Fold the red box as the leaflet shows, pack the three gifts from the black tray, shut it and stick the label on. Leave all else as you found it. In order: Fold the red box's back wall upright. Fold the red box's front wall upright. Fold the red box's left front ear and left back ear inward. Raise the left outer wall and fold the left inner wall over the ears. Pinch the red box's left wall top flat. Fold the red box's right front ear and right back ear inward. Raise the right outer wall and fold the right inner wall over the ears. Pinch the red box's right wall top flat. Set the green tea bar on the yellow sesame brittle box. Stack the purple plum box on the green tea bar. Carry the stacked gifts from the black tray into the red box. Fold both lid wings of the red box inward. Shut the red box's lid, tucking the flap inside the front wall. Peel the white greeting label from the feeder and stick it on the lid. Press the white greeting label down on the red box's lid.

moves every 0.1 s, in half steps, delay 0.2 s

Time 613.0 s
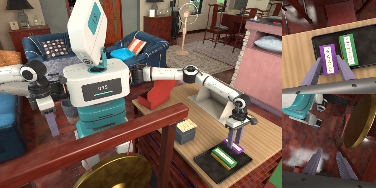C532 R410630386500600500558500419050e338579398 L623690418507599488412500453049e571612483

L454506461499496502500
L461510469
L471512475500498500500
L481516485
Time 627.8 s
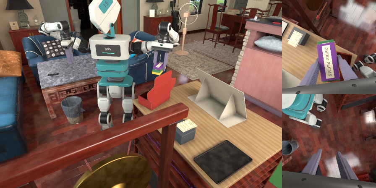C532 R371631568500600500515500401050e313579607 L537623527491597477407500536054e567594609

B500500581
R500500500 B500500579
B499500577
B499500574
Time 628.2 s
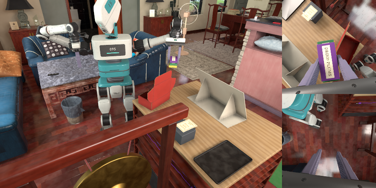C532 R392631554500600500540500408050e325579577 L563623557497597475401500512054e571595643

B500500571
B500500568
L499500497 B499500564
B499500559
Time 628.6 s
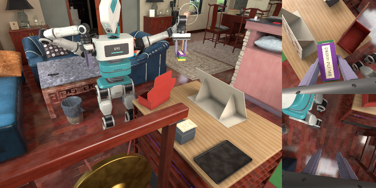C532 R416631546500600500562500421050e343579554 L580623592503597476401500486054e567595674

B500500553
R498500499 L498498499 B500500547
R498500499 B500500541
B499500536
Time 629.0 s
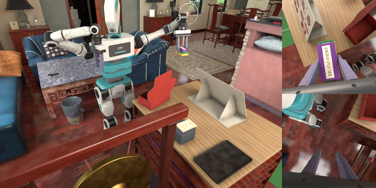C532 R432631544500600500574500433050e359579540 L586623617507597476405500470054e560595695

B499500529
L498498499 B500500522
L499498497 B500500515
R498502499 L501498496 B500500507
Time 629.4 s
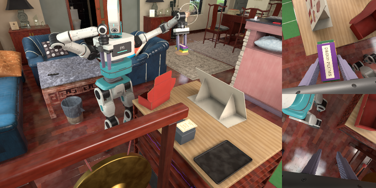C532 R440630545500600500580500439050e368579533 L588623631509597477408500461054e555595707

R497500501
hold
hold
hold
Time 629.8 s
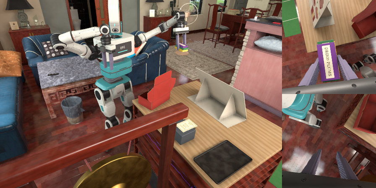C532 R442630544500600500581500441050e370579532 L588623633510597478408500460054e554594708

hold
R500502500 L500502500
R500512500e500512500 L500510500e500512500
R500524500e500526500 L500522500e500524500
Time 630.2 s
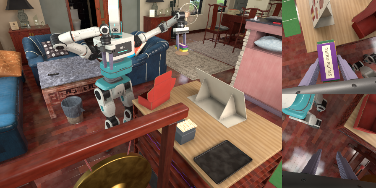C532 R442631544500600500581500441050e370579532 L588623633510597478408500460054e554594708

R500536500e500536500 L500532500e500534500
R500544500e498542499 L500542500e499540502
R500552500e499546497 L500552500e501548503
R500548500e498544499 L498546499e501546503
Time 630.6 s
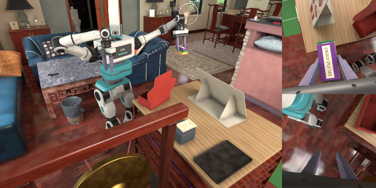C532 R442639544500600500581500441050e370587532 L588631633510597478408500460054e554602708

R500540500e500540500 L500538500e500540500
R497538501e500540500 L499536502e500538500
R498536499e500538500 L499534502e500538500
R500538500e500538500 L500536500e500538500
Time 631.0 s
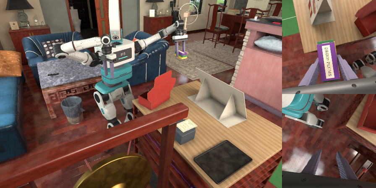C532 R442649545500600500581500441050e369596532 L588641633510597478408500460054e554611709

R500540500e500538500 L500538500e500538500
R500536500e500538500 L500534500e500536500
R500534500e500536500 L500532500e500536500
R500536500e500536500 L500534500e500536500
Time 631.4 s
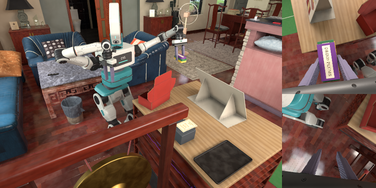C532 R442657544500600500581500441050e369605532 L588650633510597478408500460054e554620709

R500538500e500538500 L500536500e500536500
R500538500e500538500 L500536500e500538500
R500538500e500538500 L500536500e500538500
R500534500e501536503 L499532502e498536499
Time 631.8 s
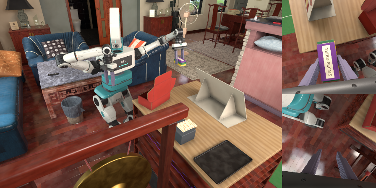C532 R442665544500600500581500441050e369613532 L588658633510597478408500460054e554628708

R500524500e501532503 L499522502e498530496
R499512502e501520503 L498510499e501518496
Le501506498
hold
